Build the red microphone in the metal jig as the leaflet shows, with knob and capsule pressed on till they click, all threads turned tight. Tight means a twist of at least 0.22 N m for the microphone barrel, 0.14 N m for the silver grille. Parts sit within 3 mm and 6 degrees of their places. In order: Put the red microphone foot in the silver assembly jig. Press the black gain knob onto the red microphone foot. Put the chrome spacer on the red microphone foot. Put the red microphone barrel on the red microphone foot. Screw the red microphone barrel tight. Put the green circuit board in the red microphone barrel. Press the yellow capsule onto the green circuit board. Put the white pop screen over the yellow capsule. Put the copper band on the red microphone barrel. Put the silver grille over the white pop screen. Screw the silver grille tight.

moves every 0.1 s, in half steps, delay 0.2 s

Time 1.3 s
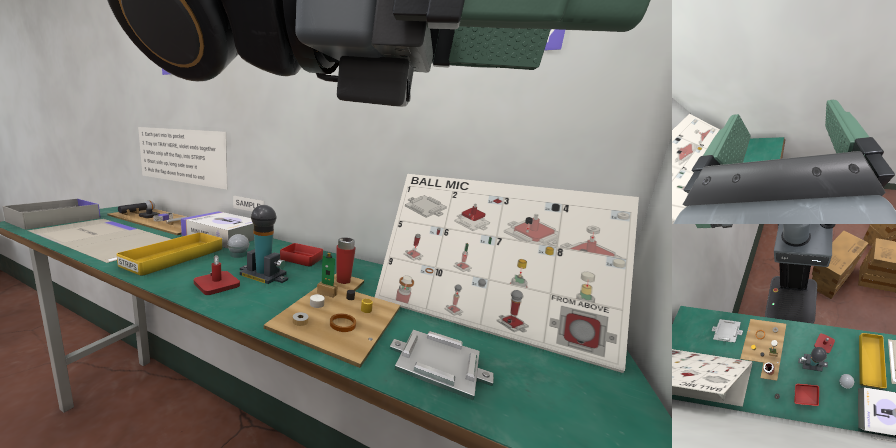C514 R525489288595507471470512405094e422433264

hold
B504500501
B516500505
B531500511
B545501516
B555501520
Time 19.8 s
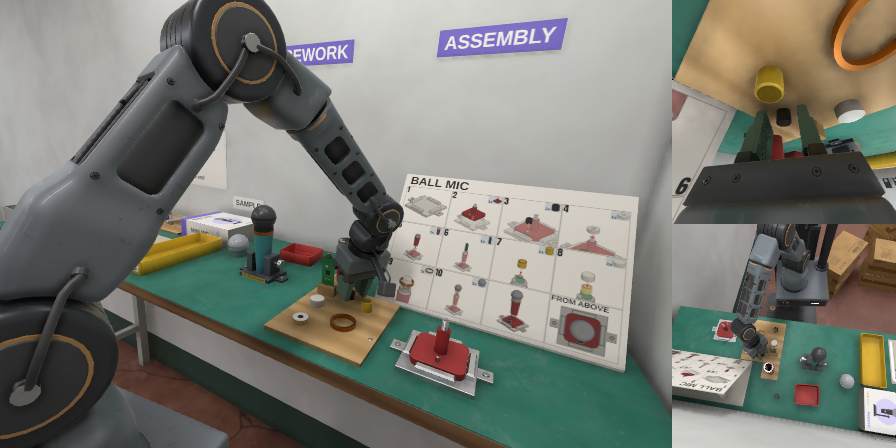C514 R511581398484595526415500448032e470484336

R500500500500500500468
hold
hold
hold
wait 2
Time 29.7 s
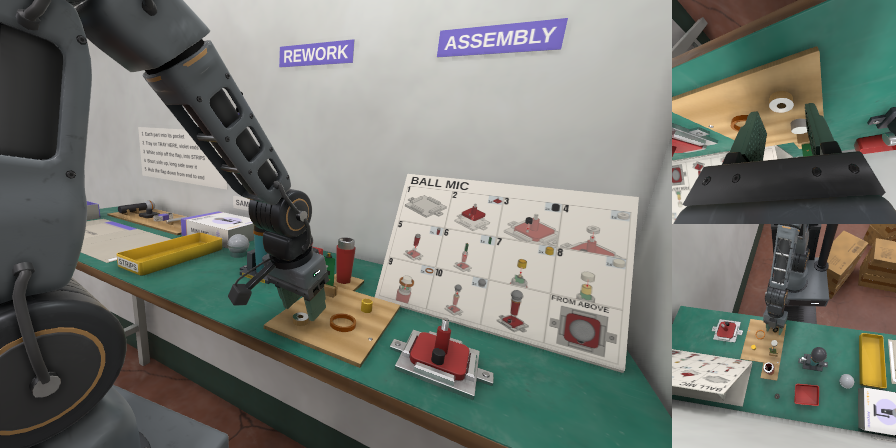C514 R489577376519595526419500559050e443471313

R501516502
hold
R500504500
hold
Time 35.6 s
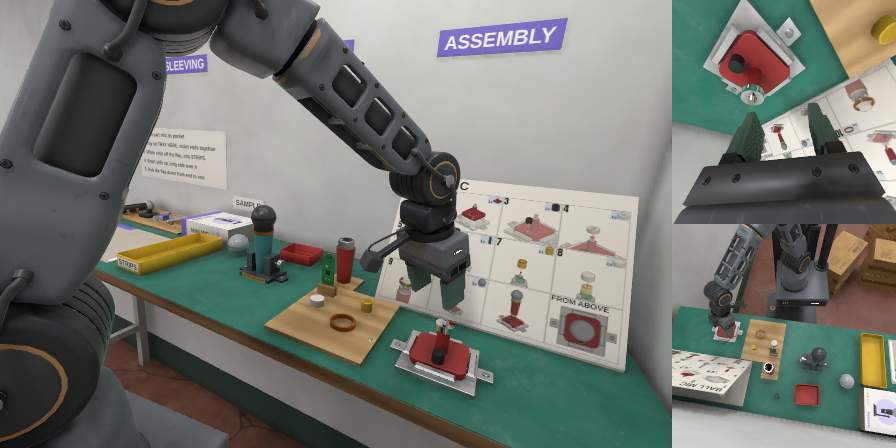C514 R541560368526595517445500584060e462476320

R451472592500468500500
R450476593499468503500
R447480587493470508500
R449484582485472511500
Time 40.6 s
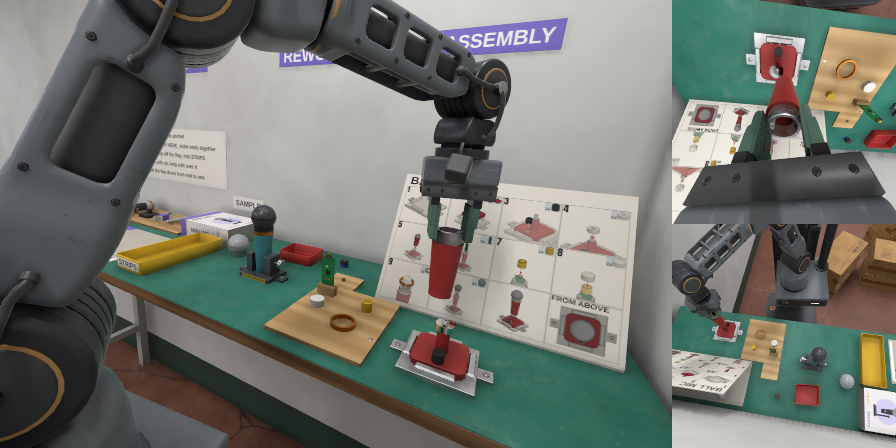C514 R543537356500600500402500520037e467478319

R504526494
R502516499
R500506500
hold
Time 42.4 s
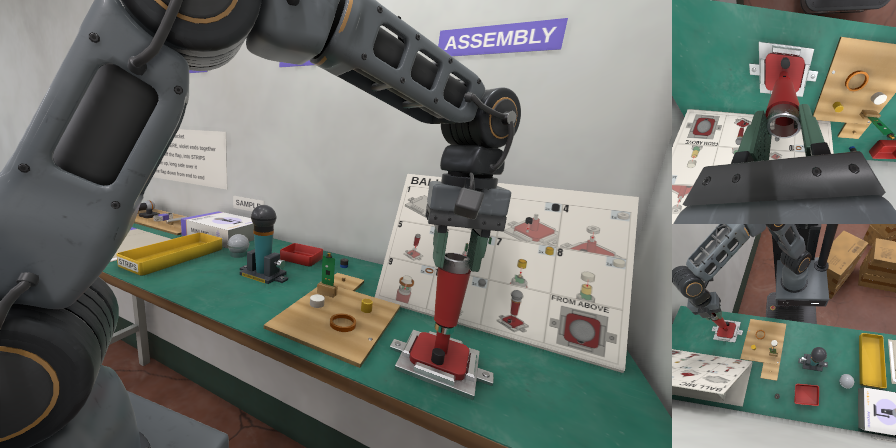C514 R544544354500600500402500519037e468478319

hold
R500500500500520500500
R500500500500546500500
R500500500502574499500
R500500500502594499500
R500500500502604499500
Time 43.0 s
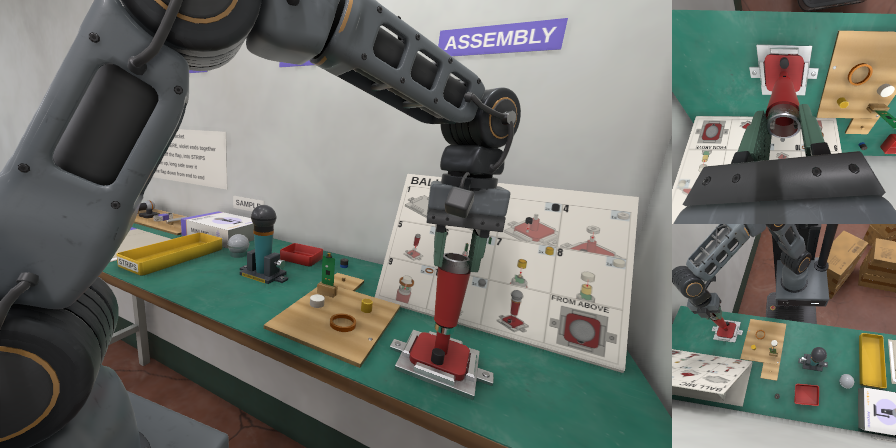C514 R544545354500600500408500539037e468478319

R500500500502606499500
R500500500502606499500
R500500500502608499500
R500500500503606501500
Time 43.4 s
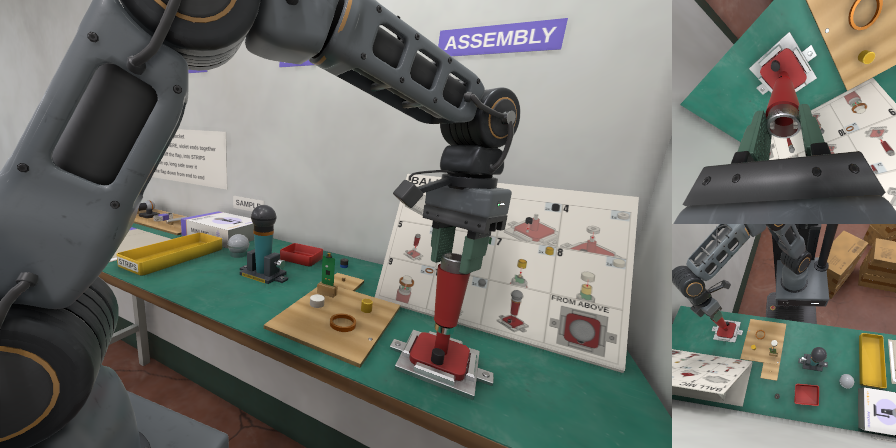C514 R544545354500600500458500591037e468478319

R498500501503606501500
R498500501502606499500
R498500501502608499500
R500502500503608501500
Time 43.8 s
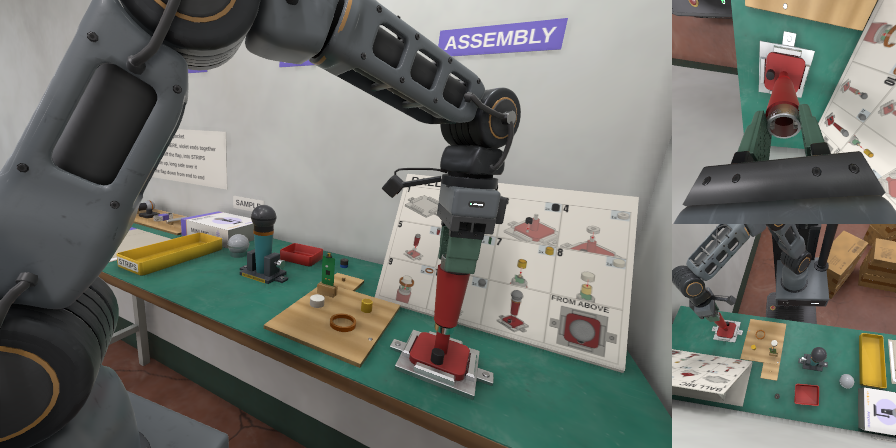C514 R544545354500600500523500597037e468478319

R500502500503608501500
R500502500503606501500
R498502501502606499500
R498502501503606501500
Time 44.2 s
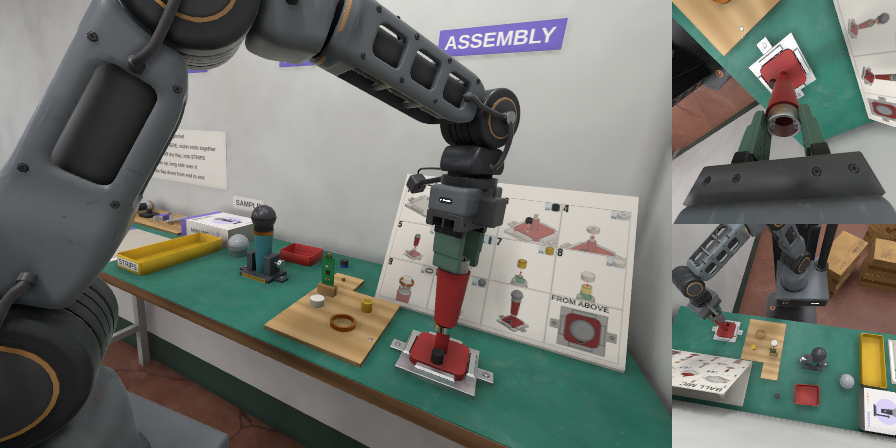C514 R544545354500600500584500554037e468478319

R498502501503606501500
R500502500503608501500
R500502500500604500511
R498502501500586500500
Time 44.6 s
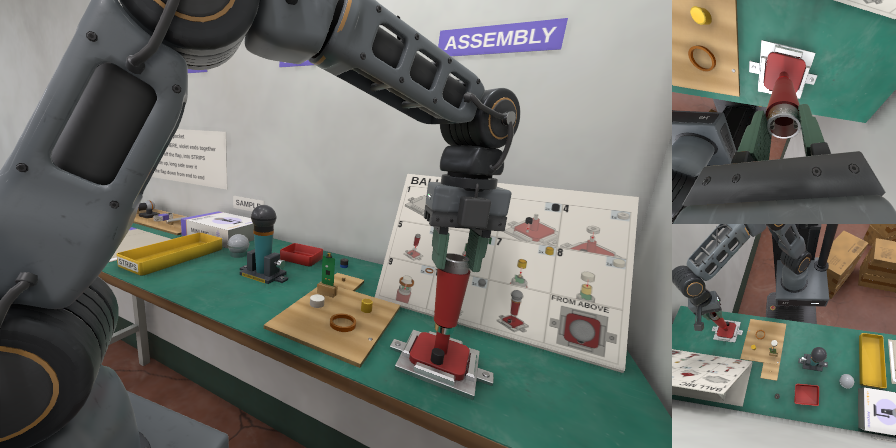C514 R544545354500600500596500471037e468478319

R498502501500564500500
R500502500502534499500
R500502500500508500500
R500500500500478500500
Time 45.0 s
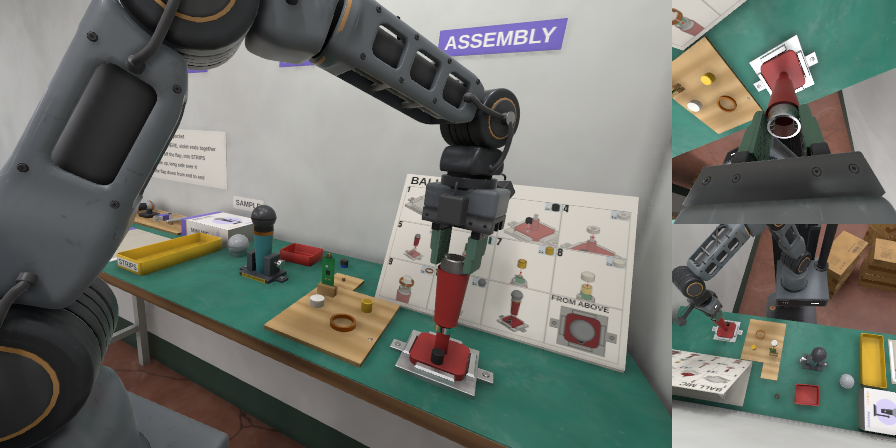C514 R544545354500600500566500425041e468478319

R500500500500452500500
R500500500500422500500
R500498500500400500500
R500498500498388501500
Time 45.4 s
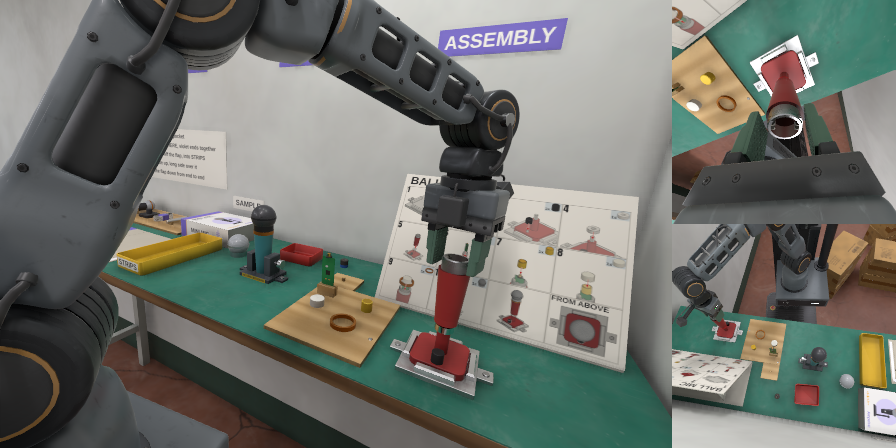C514 R544545354500600500580500440048e468478319

R500500500498384501500
R500500500500384500500
R500500500500384500500
R500500500499386498500
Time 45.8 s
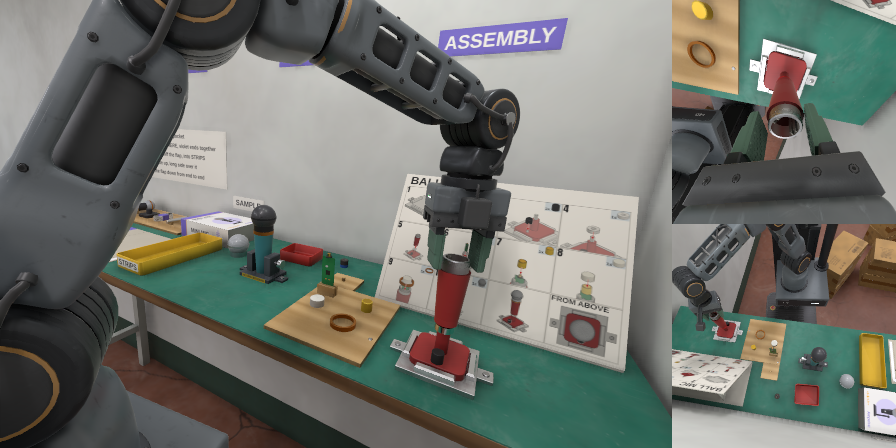C514 R544545354500600499599500516048e468478319

R500500500499386498500
R500500500500386500500
R500500500498386501500
R500500500498386501500
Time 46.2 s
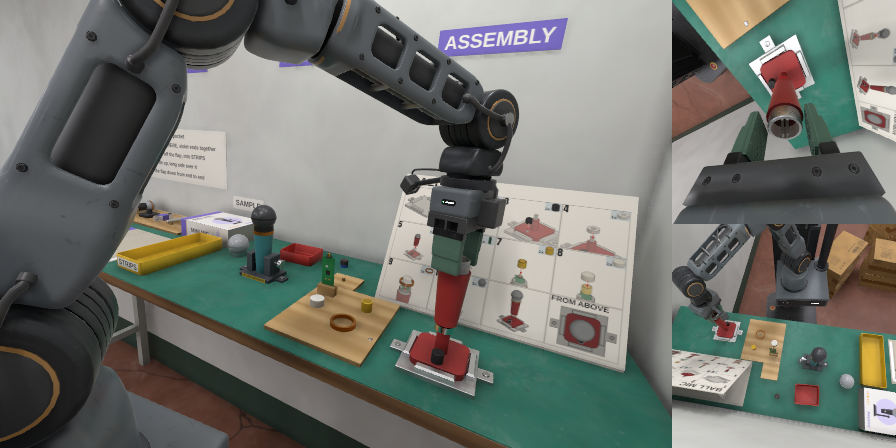C514 R544545354501600500556500583048e468478319

R500500500500386500500
R500500500500386500500
R500500500499386498500
R500500500499386498500
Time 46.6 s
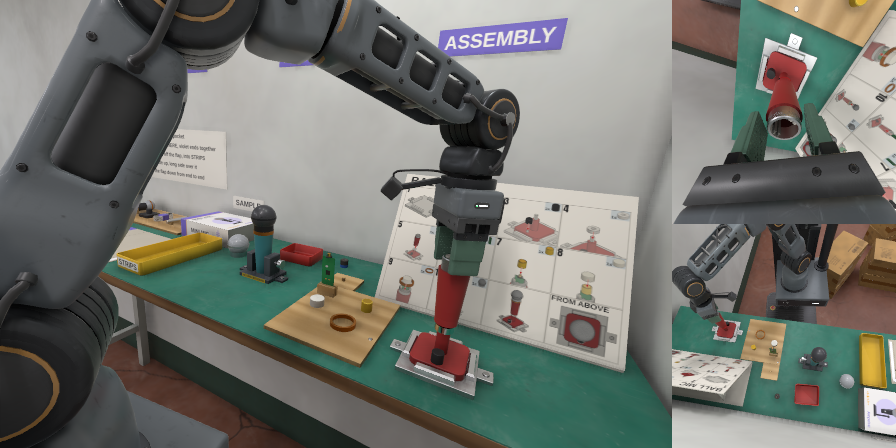C514 R544545354500600500477500597048e468478319

R500500500497384499500
R500500500498384501500
R500500500498386501500
R500500500500386500500
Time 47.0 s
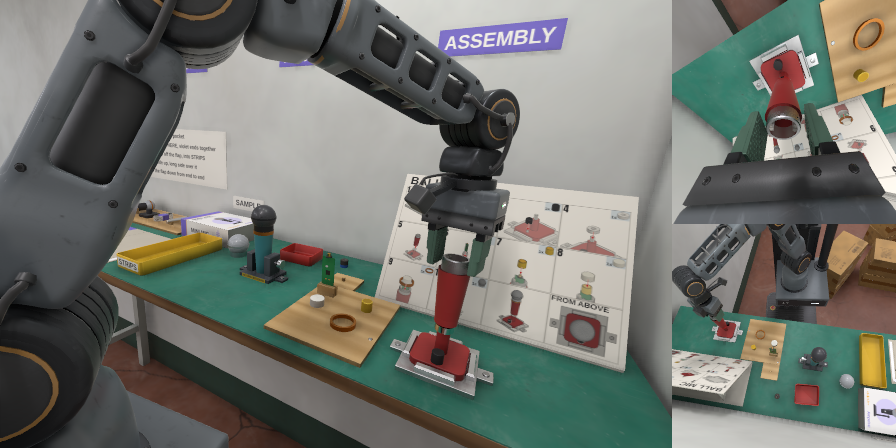C514 R544545354500600500413500550048e468478319

R500500500500386500500
R500500500499386498500
R500500500499386498500
R500500500500384500500
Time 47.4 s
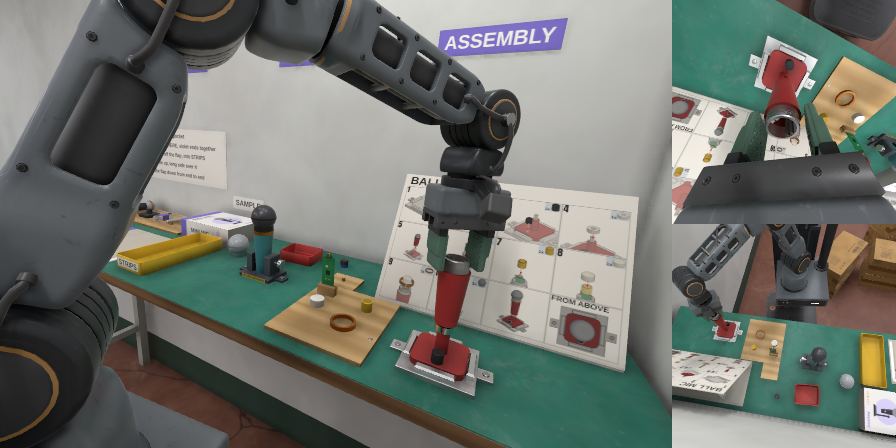C514 R544545354500600500404500471048e468478319

R500500500498384501500
R500500500497386499500
R500500500499388498500
R500500500500408500500
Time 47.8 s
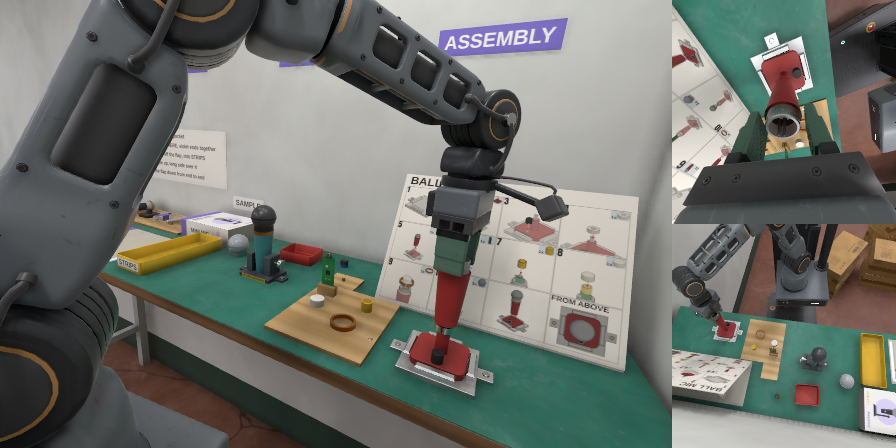C514 R544545354500600500456500410048e468478319

R500500500500432500500
R500500500500464500500
hold
R500500500500498500500
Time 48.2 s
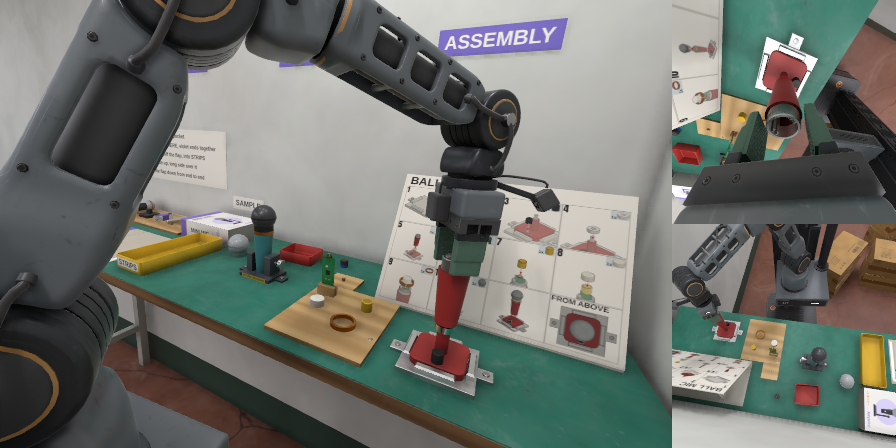C514 R544545354500600500514500401048e468478319

R500500500500500500460
R500500500500500500460
R500500500500500500460
R500500500500500500460
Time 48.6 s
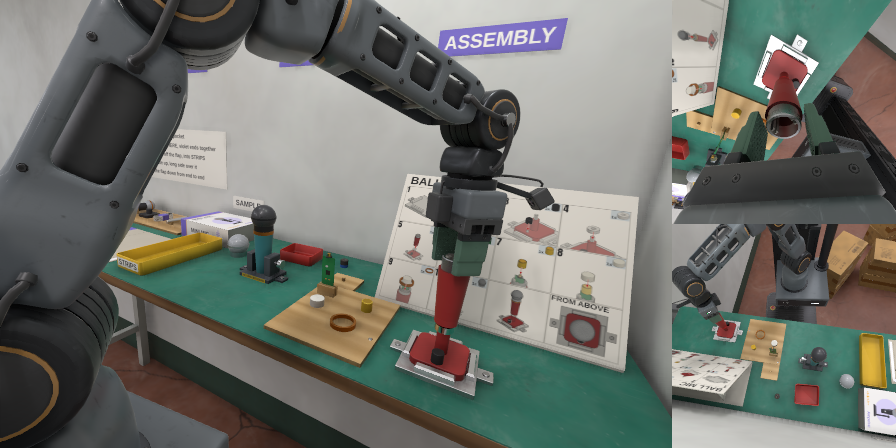C514 R544545354500600500516500401047e468478319

R500500500500500500490
R500500500500500500490
R500500500500500500490
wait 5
R500500500500524500500
R500500500500550500500
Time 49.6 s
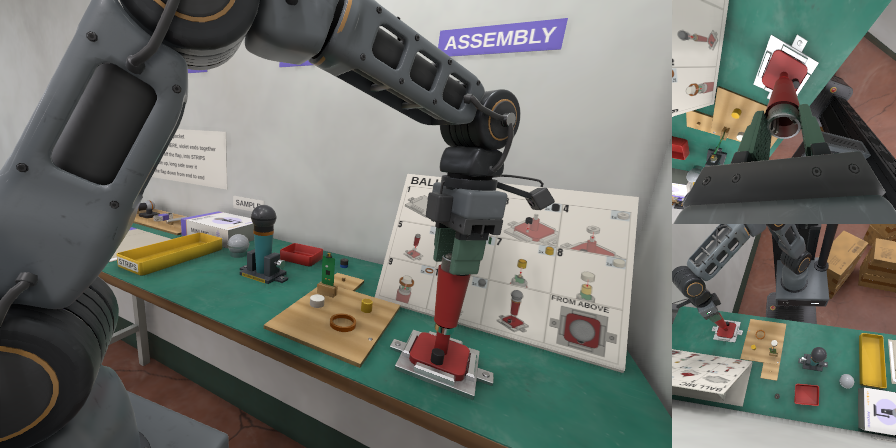C514 R544545354500600500516500401037e468478319

R500500500500580500500
R500500500500602500500
R500500500501612502500
R500500500503614501500
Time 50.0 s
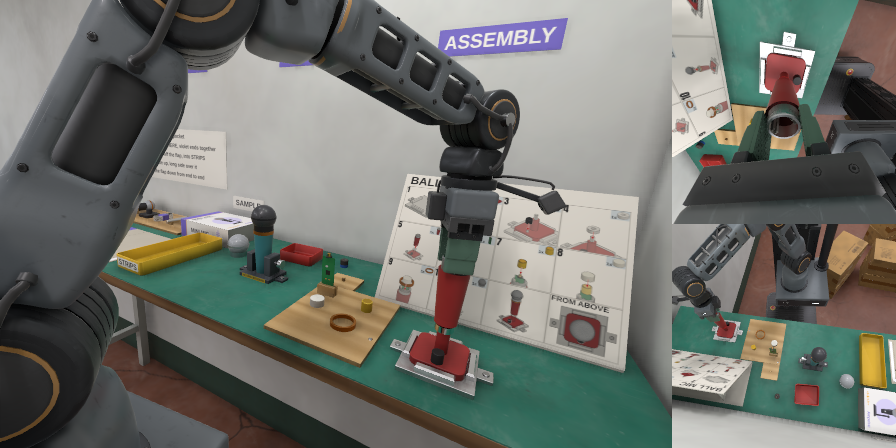C514 R544545354500600500466500406037e468478319

R499500498502614499500
R500500500502616499500
R500500500501616502500
R500500500501614502500
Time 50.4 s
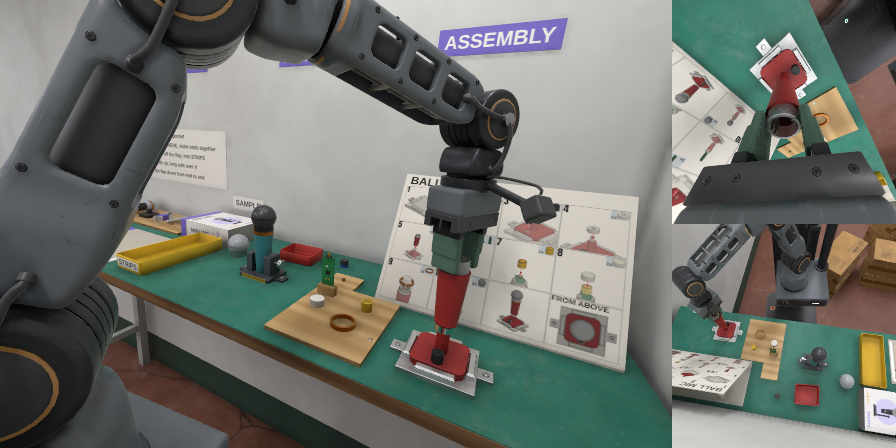C514 R544545354500600500408500461037e468478319

R500500500500614500500
R500500500502616499500
R500500500502616499500
R500500500502616499500
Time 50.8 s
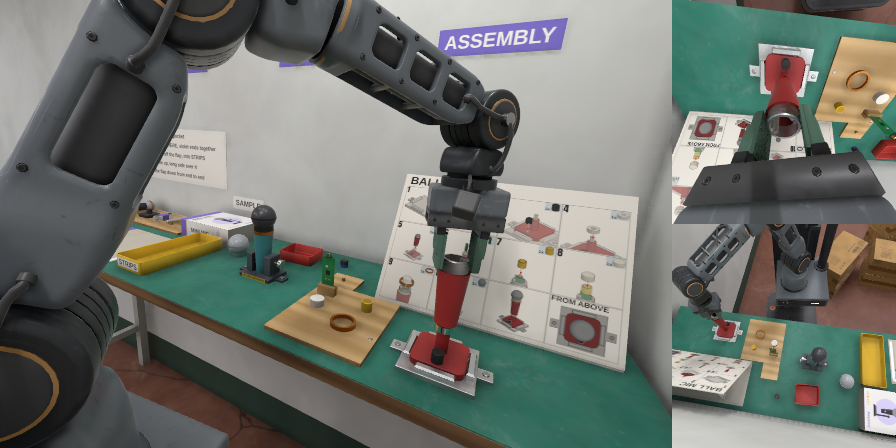C514 R544545354500600500409500541037e468478319

R500502500502616499500
R500502500502616499500
R500502500502614499500
R500502500500614500500
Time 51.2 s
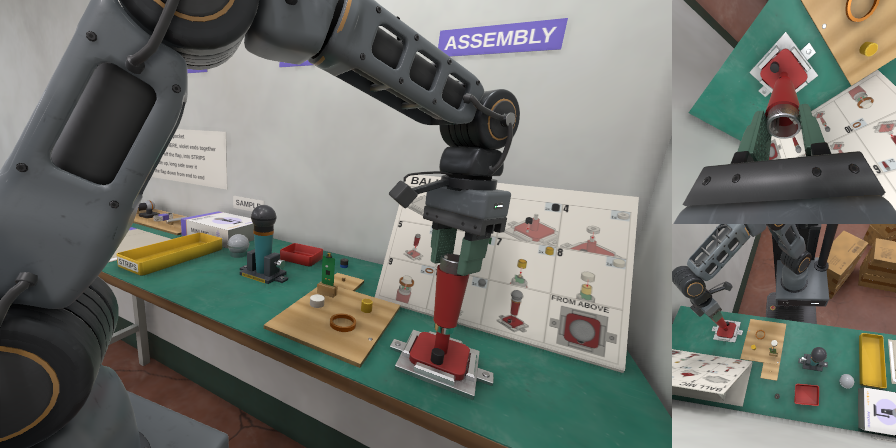C514 R544545354500600500468500595037e468478319

R500502500500616500500
R500502500502616499500
R500500500502614499500
R500500500502614499500
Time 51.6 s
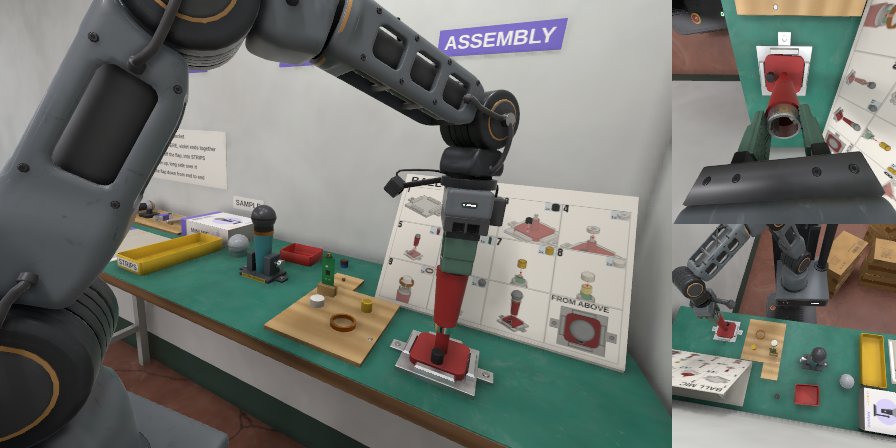C514 R544545354500600500548500588037e468478319

R500500500502614499500
R500500500502614499500
R500500500502616499500
R500500500500616500500
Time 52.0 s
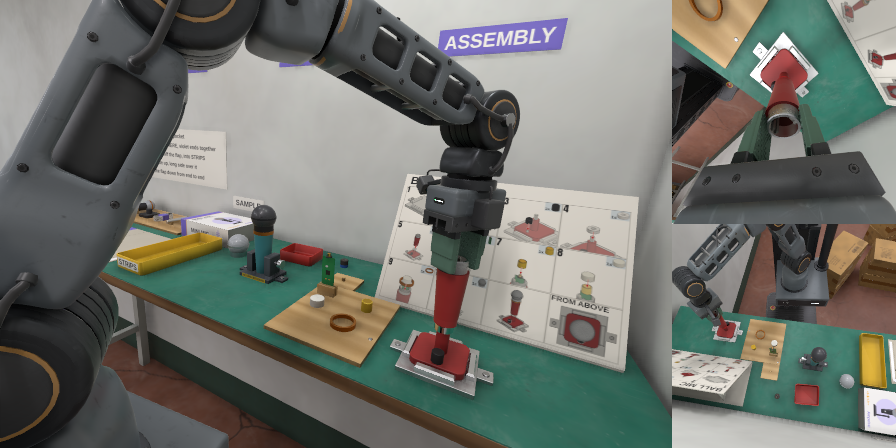C514 R544545354500600500597500526037e468478319

R500500500500614500500
R500500500500612500511
R500500500500594500500
R500500500500568500500
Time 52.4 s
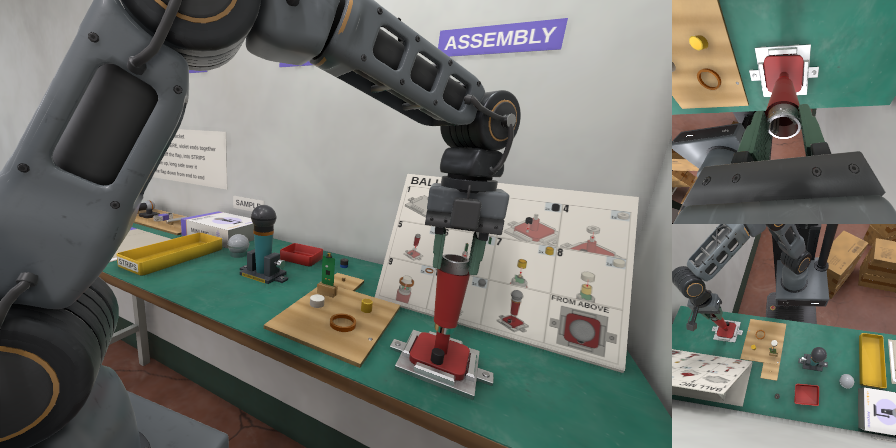C514 R544545354500600500590500456037e468478319

R500500500500536500500
R498500501500510500500
R500500500500478500500
R500500500500452500500
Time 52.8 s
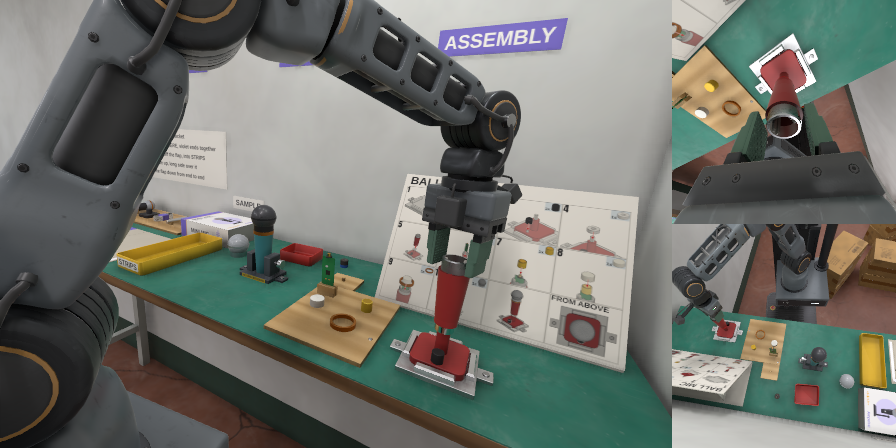C514 R544545354500600500565500424048e468478319

R500500500499422498500
R500500500499398498500
R500500500500388500500
R500500500498386501500
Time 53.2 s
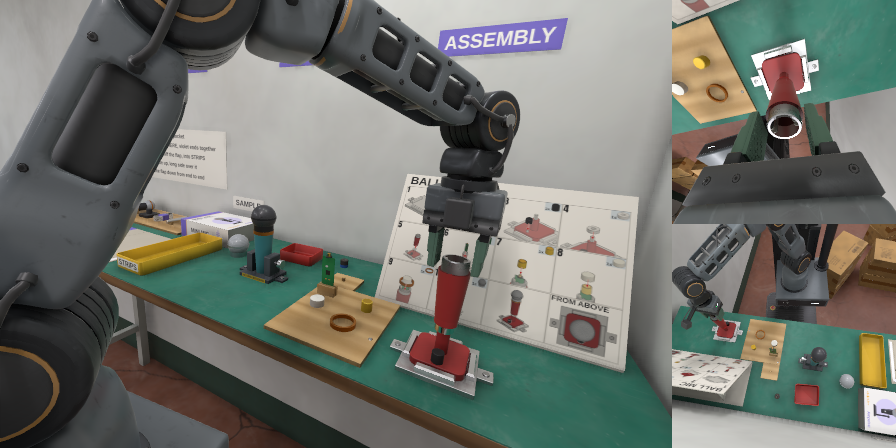C514 R544545354500600500594500465048e468478319

R500500500498386501500
R500500500499386498500
R500500500500386500500
R500500500500386500500
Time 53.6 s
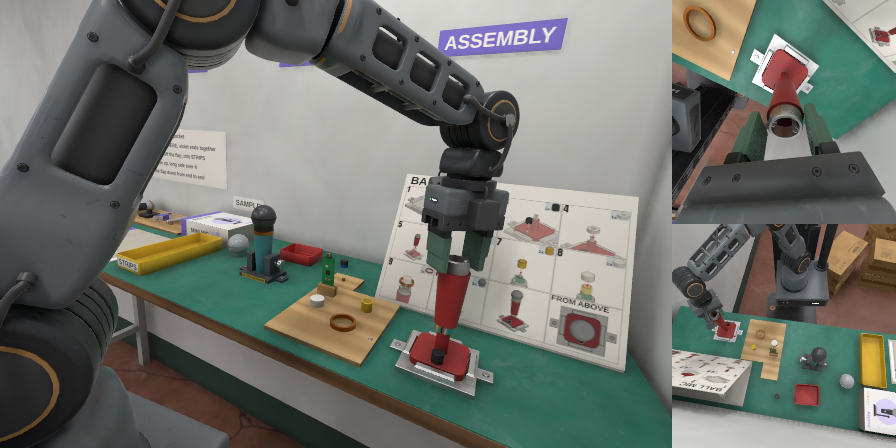C514 R544545354500600500594500535048e468478319

R500500500498384501500
R500500500497384499500
R500498500499384498500
R500500500500386500500
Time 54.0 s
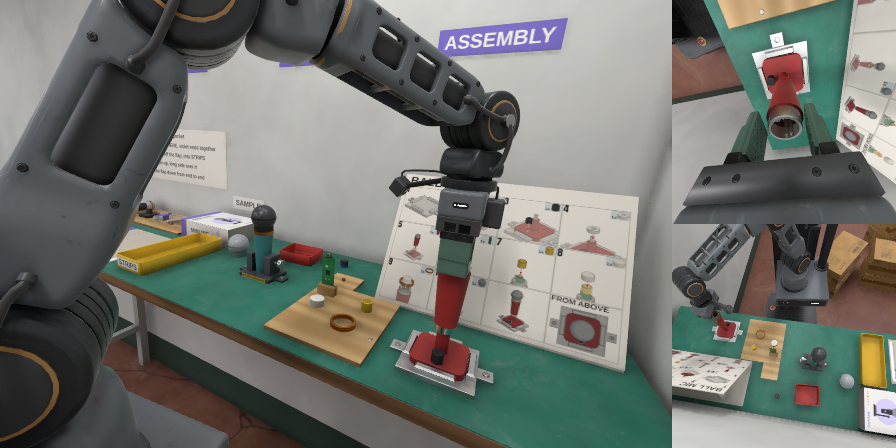C514 R544545354500600500529500596048e468478319

R500500500498386501500
R500500500498386501500
R500500500500384500500
R500500500500386500500
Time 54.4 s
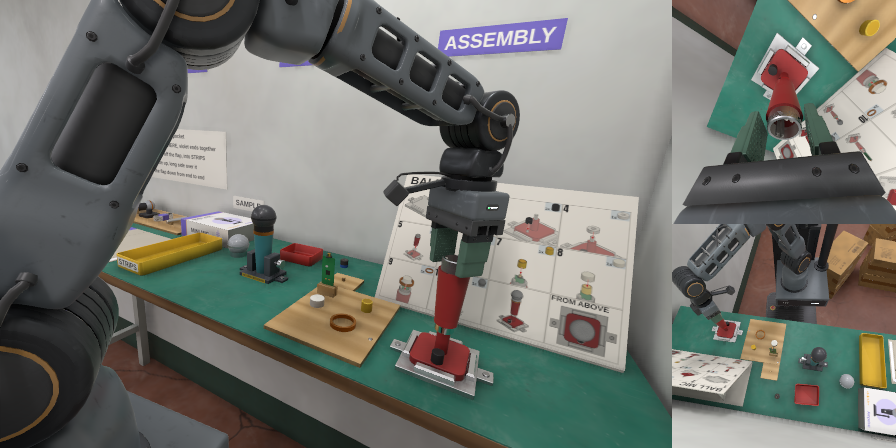C514 R544545354500600500450500586048e468478319

R500500500499386498500
R500500500499384498500
R500500500498384501500
R500500500498386501500
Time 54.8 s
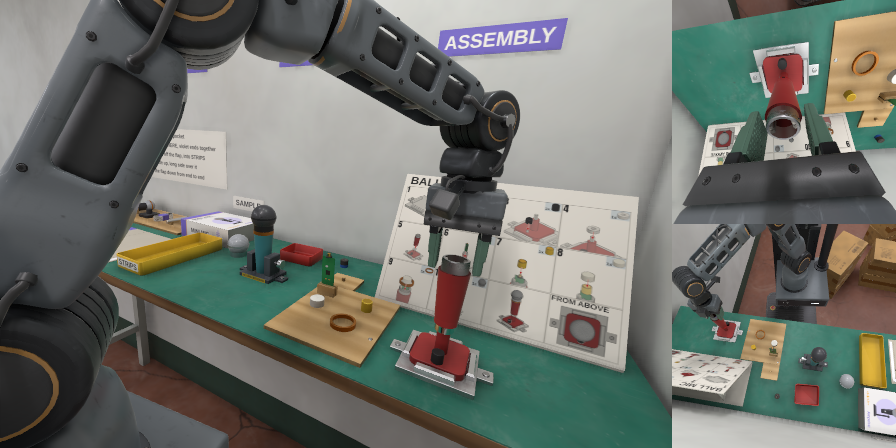C514 R544545354500600500402500522048e468478319

R500500500500386500500
R500500500499386498500
R500500500499386498500
R498500501500386500500
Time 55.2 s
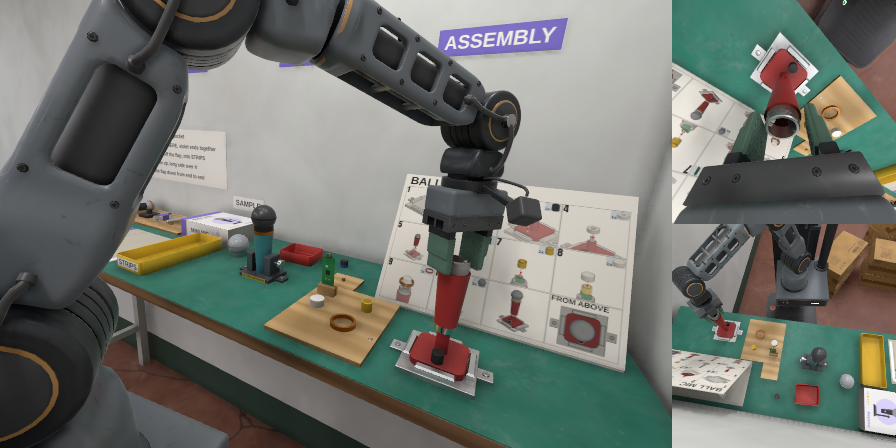C514 R544545354500600500417500444048e468478319

R500500500498386501500
R500500500497388499500
R500500500499406498500
R500498500500432500500
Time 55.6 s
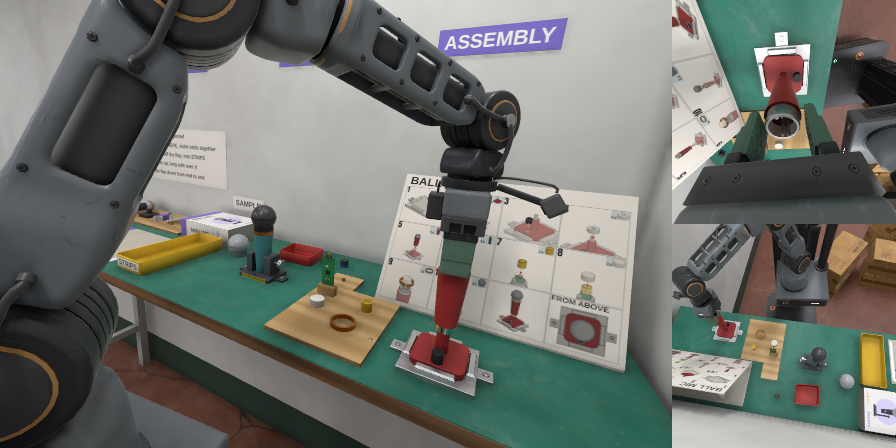C514 R544545354500600500483500401048e468478319

R500500500500464500500
hold
R500500500500498500500
R500498500500500500460
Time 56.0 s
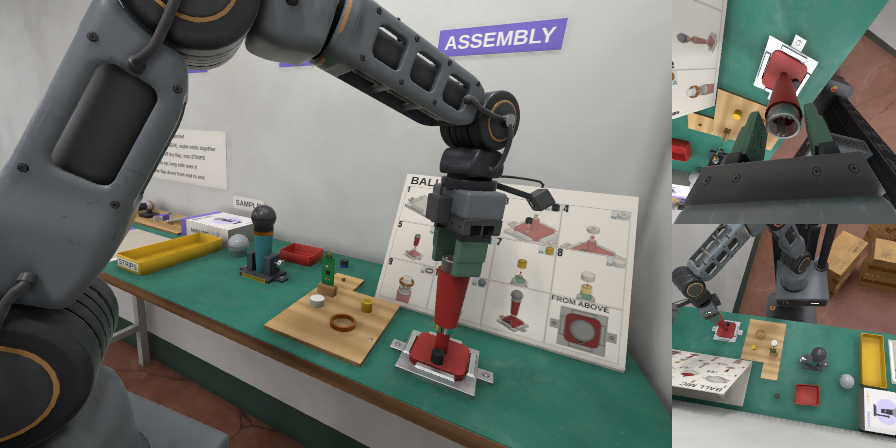C514 R544545354500600500515500401048e468478319

R500500500500500500460
R500500500500500500460
hold
R500500500500500500460
R500500500500502500490
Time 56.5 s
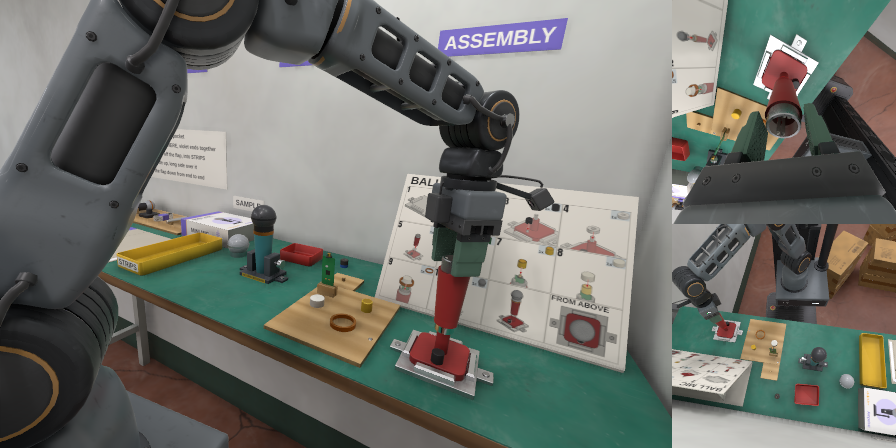C514 R544545354500600500516500401038e468478319

R500500500500502500490
R500500500500500500490
hold
hold
